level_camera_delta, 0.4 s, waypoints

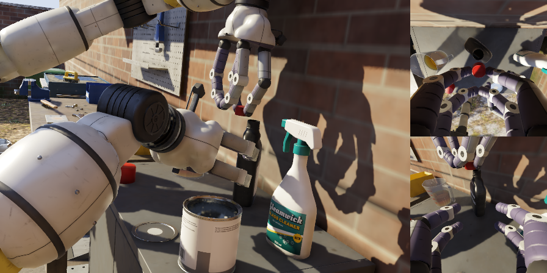R 57 243 887, 48 41 78, 85 0 -52, 94, tips 29 -60 234, 29 60 234, -29 60 234, -29 -60 234. L 85 126 1011, -7 100 -3, 40 0 -92, 32, tips 29 29 234, 29 -29 234, -29 -10 228, -29 10 228. Camera 390, 2 21 98, 100 -10 0

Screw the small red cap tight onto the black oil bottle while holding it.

R540534565500500500493t500505500i500495500m500495500r500505500 L500500501500500500485t500473489i500537485m500517492r500483492
